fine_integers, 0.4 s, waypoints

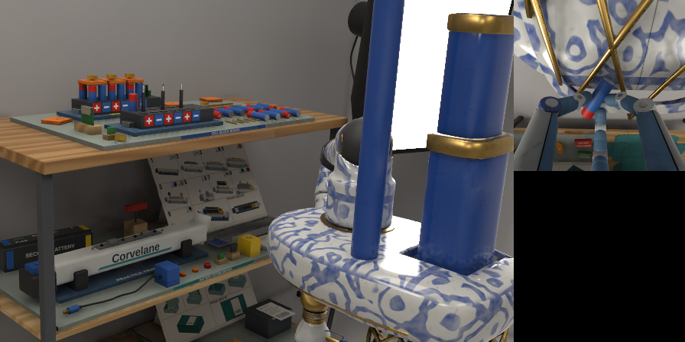R 206 -69 296, 0 0 -100, 48 88 0, 20, tips 0 -21 146, 13 10 144, -13 10 144. Base. Camera -684 1131 1186, 66 -71 -24, -72 -69 5
20575,-6904,29642,7794,30406,-41,1966,0,-2116,14610,1339,968,14401,-1250,969,14394,0,0,0

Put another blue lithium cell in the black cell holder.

20577,-6847,39759,7794,30406,-42,494,0,-1581,14388,1167,635,14274,-1163,688,14277,8,0,-1
